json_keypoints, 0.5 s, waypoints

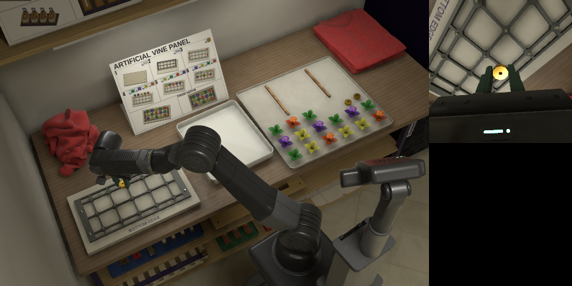R 569 378 85, 0 -1 -100, 76 65 0, 27. Base. Camera -438 561 1520, 53 -30 -79, -55 -84 -5
{"arm": {"points": [568.7, 378.3, 205.3, 550.8, 362.2, 85.4, 586.3, 392.9, 85.2]}, "base": [0.0, 0.0, 0.000]}

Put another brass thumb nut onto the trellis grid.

{"arm": {"points": [582.2, 505.5, 205.2, 573.9, 487.2, 85.4, 590.0, 522.6, 85.1]}, "base": [-0.1, 0.0, 0.000]}
